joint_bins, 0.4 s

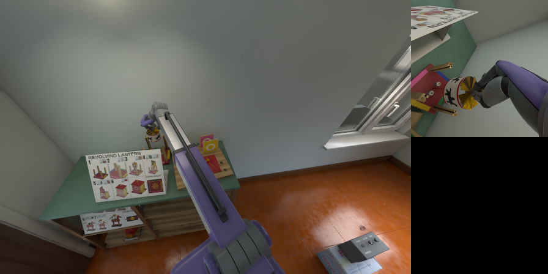R joints 3 101 192 24 -64 -76, 833 21 314, 39 -24 -89, 50 87 -1, 2, tips 16 37 122, 21 50 120, 3 59 125, -13 48 120, -28 51 106. Torso joints 670. Base. Camera 28 124 860, 64 -42 -65, -55 -84 0

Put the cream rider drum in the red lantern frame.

126 121 146 132 134 122 0 128 128 128 128 128 128 128 128 128 128 128 128 128 128 128 128 128 128 128
